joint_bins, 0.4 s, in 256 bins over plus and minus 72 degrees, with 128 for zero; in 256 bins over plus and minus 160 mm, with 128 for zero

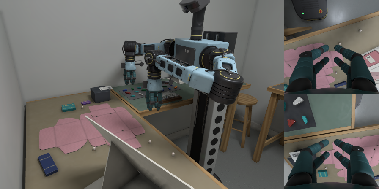R joints 75 55 -69 126 86 -101 -22, 387 -177 164, 4 0 -100, -2 100 0, 12, tips 19 -14 131, 19 14 131, -19 14 131, -19 -14 131. L joints 75 57 -70 127 85 -104 -29, 381 199 160, 2 7 -100, 11 99 7, 12, tips 19 14 131, 19 -14 131, -19 -14 131, -19 14 131. Torso joints 671. Base. Camera 690 895 521, -32 -87 -37, -94 34 1

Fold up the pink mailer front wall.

127 112 122 92 111 142 103 27 128 128 128 128 128 128 128 128 128 128 128 128 128 118 117 98 102 136 84 27 128 128 128 128 128 128 128 128 128 128 128 128 127 128 128 128
